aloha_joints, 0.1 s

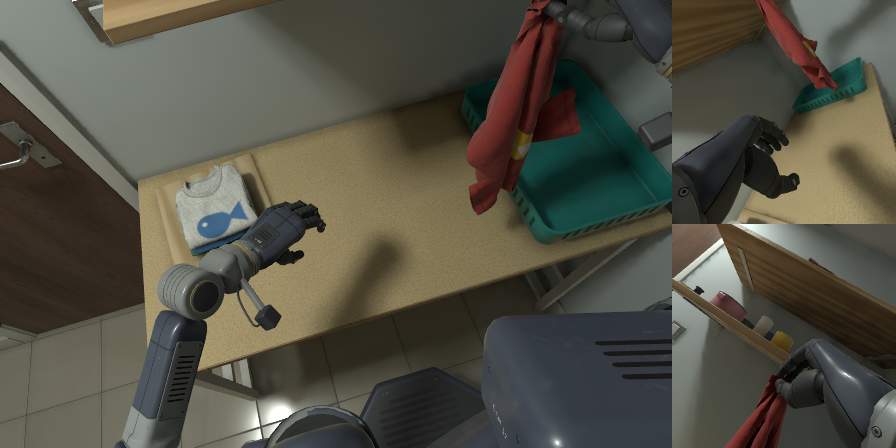R joints 76 102 -37 115 72 -49 43, 469 -186 1364, 81 29 -51, 48 17 86, 0, tips 17 44 122, 21 58 126, 4 55 124, -13 49 121, -28 52 109. L joints 82 75 -75 117 109 -54 -28, 428 169 1032, 24 -35 -91, -51 75 -42, 45, tips 15 -17 124, 21 -77 125, 4 -77 125, -12 -77 122, -27 -79 109. Torso joints 531. Base. Camera 100 146 1687, 46 -5 -88, -26 -96 -9
[1.426, 1.301, -1.304, 2.038, 1.898, -0.936, -0.494, 0.47, 0.015, -0.017, 0.124, 0.021, -0.077, 0.125, 0.004, -0.077, 0.125, -0.012, -0.077, 0.122, -0.027, -0.079, 0.109, 1.318, 1.785, -0.649, 2.009, 1.249, -0.851, 0.756, 0.00, 0.017, 0.044, 0.122, 0.021, 0.058, 0.126, 0.004, 0.055, 0.124, -0.013, 0.049, 0.121, -0.028, 0.052, 0.109, 0.531, 0.000, 0.000, 0.000]

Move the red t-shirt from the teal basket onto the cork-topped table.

[1.426, 1.299, -1.307, 2.037, 1.896, -0.934, -0.497, 0.47, 0.015, -0.017, 0.124, 0.021, -0.077, 0.125, 0.004, -0.077, 0.125, -0.012, -0.077, 0.122, -0.027, -0.079, 0.109, 1.198, 1.776, -0.656, 2.032, 1.168, -0.915, 0.807, 0.00, 0.018, 0.061, 0.114, 0.020, 0.042, 0.120, 0.004, 0.050, 0.122, -0.013, 0.050, 0.121, -0.028, 0.052, 0.109, 0.532, 0.000, 0.000, 0.000]
